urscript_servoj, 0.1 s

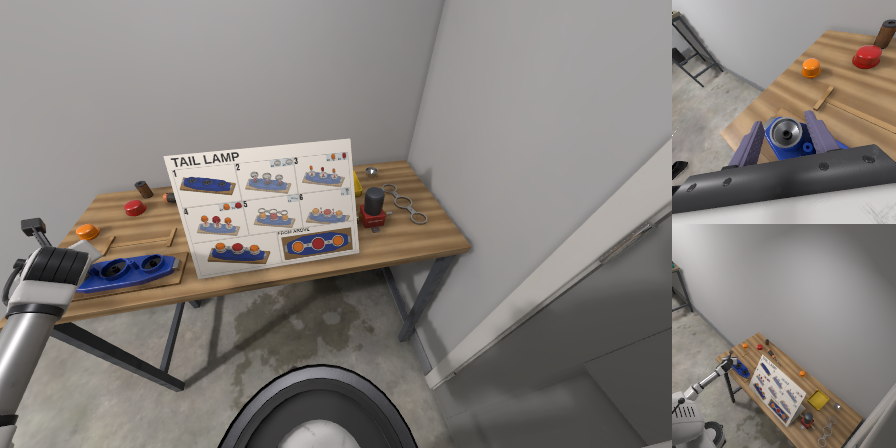R joints -103 78 83 103 145 62 -55, 667 542 83, 54 64 -55, 76 -65 -1, 57. Torso joints 546. Base. Camera 250 -13 540, 69 -11 -71, -16 -99 0
servoj([-1.8052, 1.3547, 1.4523, 1.7987, 2.5388, 1.0893, -0.9632])
rq_move(123)
set_torso([0.546])
set_base([0.000, 0.000, 0.0000])

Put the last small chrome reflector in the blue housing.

servoj([-1.8144, 1.3964, 1.4309, 1.9232, 2.5152, 1.1878, -1.0242])
